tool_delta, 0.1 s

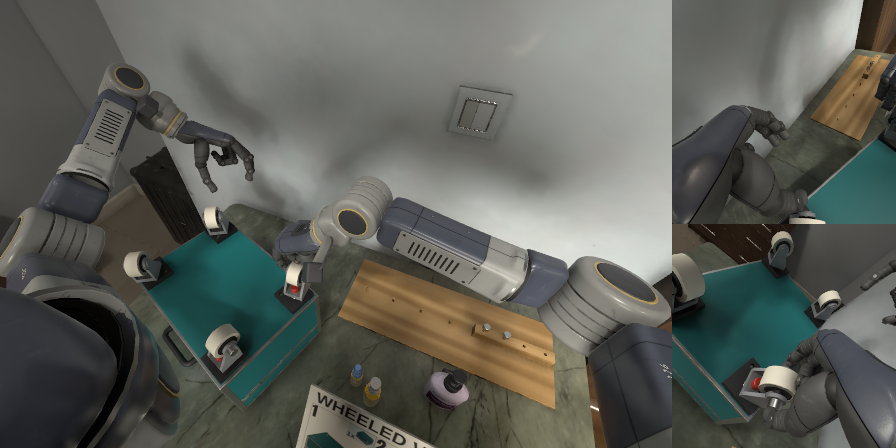R -72 490 322, 0 100 0, -91 0 41, 31, tips 15 15 124, 15 79 126, 6 44 74, -10 40 66, -21 39 59. L -228 409 504, 22 90 -37, -86 0 -51, 62, tips 15 -8 124, 24 -85 125, 7 -85 126, -10 -40 66, -21 -39 60. Base. Camera 740, 0 74 68, 100 0 0

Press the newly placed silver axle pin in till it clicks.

R501498500500499515485t501510499i501491499m500500500r500500501l500500500 Lt500501500i500500500m500500500r500500500l500500500 B500500500
